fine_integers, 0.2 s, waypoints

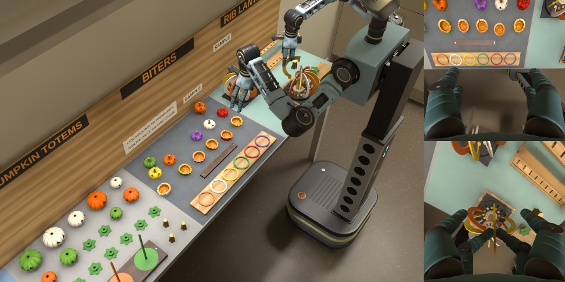R 430 -9 219, 1 0 -100, 58 -81 0, 87, tips 19 -52 131, 19 51 131, -19 8 129, -19 -8 129. L 338 459 339, 0 0 -100, 0 -100 0, 112, tips 19 66 131, 19 -66 131, -19 -66 131, -19 66 131. Base. Camera -385 1499 1514, 44 -50 -75, -76 -64 -2
43037,-860,21890,29914,9570,165,8694,1865,-5178,13073,1857,5136,13117,-1857,845,12906,-1857,-787,12899,33788,45866,33915,31375,-12,41,11170,1857,6605,13107,1857,-6612,13103,-1857,-6612,13102,-1857,6606,13105,0,0,0

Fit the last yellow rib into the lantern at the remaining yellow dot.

42652,-247,17235,30307,8475,200,8661,1865,-5179,13069,1857,5141,13112,-1857,324,12670,-1857,-263,12659,33811,45830,33927,31382,-12,37,11170,1857,6605,13107,1857,-6612,13103,-1857,-6612,13102,-1857,6606,13105,0,8,1
